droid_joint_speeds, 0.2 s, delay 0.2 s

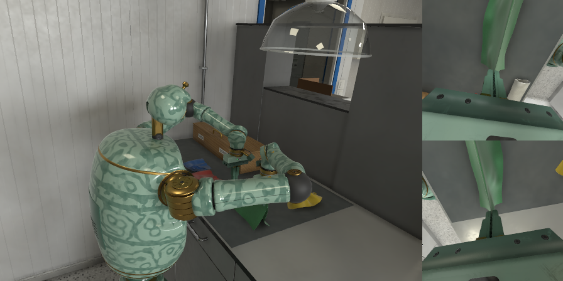R joints 109 33 -100 103 -113 102 -54, 471 -132 1016, -1 0 -100, 100 2 -1, 2. L joints 120 24 -114 100 -97 86 -45, 471 89 1016, 0 -1 -100, -100 -1 0, 2. Torso joints 317. Base. Camera -242 -913 1644, 47 81 -34, 87 -48 5

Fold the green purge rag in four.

[0.04, -0.32, 0.03, -0.39, 0.07, 0.06, -0.10, 1.00, 0.07, 0.14, -0.05, -0.16, 0.05, 0.10, -0.40, 1.00, 0.000, 0.000, 0.000, 0.00]
